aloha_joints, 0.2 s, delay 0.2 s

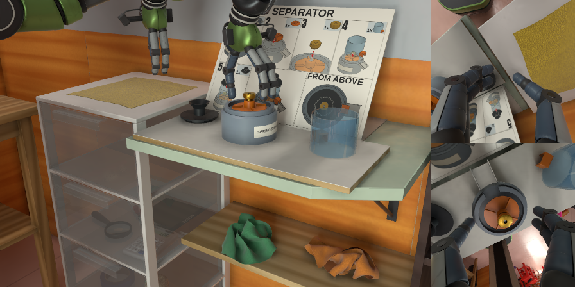R joints -21 42 46 28 -81 104, 662 23 109, 1 -20 -98, 6 -98 20, 100, tips 0 -59 146, 12 58 147, -12 58 147. L joints -2 15 93 -39 -96 -111, 573 273 137, 0 0 -100, 26 97 0, 32, tips 0 25 145, 12 -24 147, -12 -24 146. Torso joints 752. Camera 88 -741 354, 50 79 -35, 84 -54 -2
[-0.034, 0.263, 1.622, -0.678, -1.667, -1.943, 0.26, 0.000, 0.025, 0.145, 0.012, -0.024, 0.147, -0.012, -0.024, 0.146, -0.359, 0.739, 0.800, 0.486, -1.405, 1.819, 0.79, 0.000, -0.059, 0.146, 0.012, 0.058, 0.147, -0.012, 0.058, 0.147, 0.752]

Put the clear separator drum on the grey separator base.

[-0.034, 0.263, 1.623, -0.678, -1.667, -1.943, 0.26, 0.000, 0.026, 0.146, 0.012, -0.024, 0.147, -0.012, -0.025, 0.147, -0.358, 0.723, 0.863, 0.489, -1.459, 1.792, 0.86, 0.000, -0.062, 0.145, 0.012, 0.062, 0.146, -0.012, 0.061, 0.146, 0.752]
